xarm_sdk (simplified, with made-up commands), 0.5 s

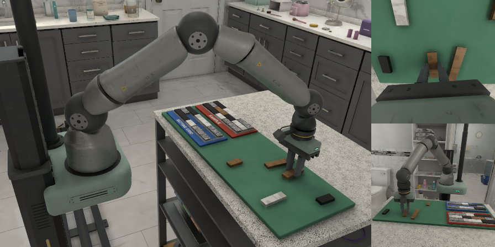R 588 -265 35, 0 0 -100, -13 99 0, 22. Base. Camera -64 -863 643, 38 79 -49, 91 -42 2
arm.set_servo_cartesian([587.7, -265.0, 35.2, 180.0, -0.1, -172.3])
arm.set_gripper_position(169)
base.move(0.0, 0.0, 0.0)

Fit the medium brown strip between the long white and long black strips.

arm.set_servo_cartesian([566.8, -199.0, 68.8, 180.1, 0.1, -155.8])
arm.set_gripper_position(0)
base.move(0.0, 0.1, 0.0)
